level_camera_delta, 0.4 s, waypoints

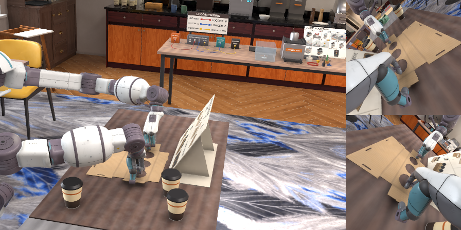R -96 904 1475, 7 99 -12, 15 11 98, 31, tips 25 23 134, 25 94 136, 9 55 93. L -48 905 1789, 10 99 9, 14 -11 98, 30, tips 24 -22 135, 24 -91 136, 9 -55 92. Base. Camera 921, 2 38 92, 100 -6 0

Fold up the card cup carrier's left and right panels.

R502472520534499495496t499502499i500498499m500500500 L496471481466501506496t499498499i501505500m500500501 B500500500
